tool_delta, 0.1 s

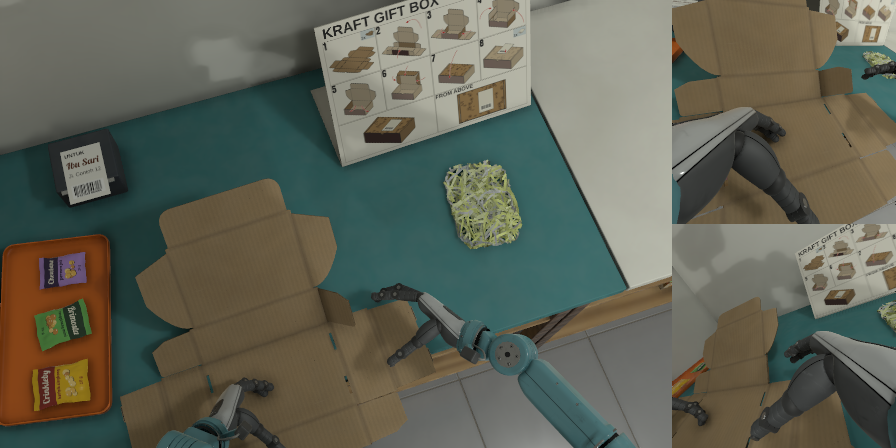R 88 1256 320, -89 41 -20, -19 6 98, 96, tips 15 -12 123, 21 106 124, 4 106 125. L -107 1297 181, 72 70 -4, 32 -38 -87, 96, tips 12 26 116, 21 -98 126, 4 -98 125. Base. Camera 1338, 0 93 38, 100 0 0

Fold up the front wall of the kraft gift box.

R492476491495497474500t500500500i500500500m500500500 L492496509497499497499t500500500i500500500m493472494 B500500500
